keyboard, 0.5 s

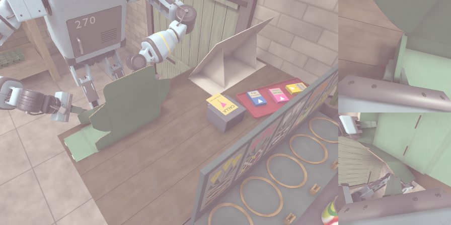R -361 682 651, 57 70 42, -12 58 -81, 0. L -78 715 710, 29 88 -37, -79 0 -62, 9. Base. Camera 736, 0 73 69, 100 0 0

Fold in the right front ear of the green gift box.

R> d27 s51 i8 e11 j7 L> x9
